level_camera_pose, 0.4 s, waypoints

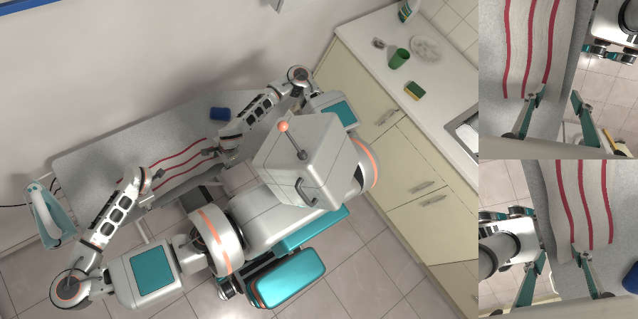R 125 1225 542, -4 100 6, -55 -7 83, 62. L -163 1224 353, -2 100 3, 55 3 -84, 62. Camera 2141, 15 90 41, 99 -17 0
R531806385496600506445493583062 L459806338498600503555503416062

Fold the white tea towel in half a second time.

R534800381500600501445499584062 L463800333503600497555496416062
